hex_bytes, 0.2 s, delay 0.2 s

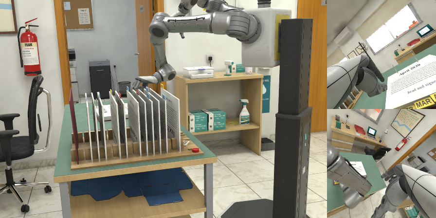R 53 50 2037, 0 100 0, -81 0 58, 104, tips 9 -10 133, 25 112 135, 7 113 135, -11 113 131. L -175 362 1940, -52 83 -19, 75 55 37, 0, tips 17 -39 134, 17 -62 135, 7 -47 79, -11 -43 71. Base. Camera 1333, -1 23 97, 100 3 0

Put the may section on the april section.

80480180180080080000080080080080080080080080080080080080066E6557736FB7B176FFE1800800800800800800800800800800800800800800800
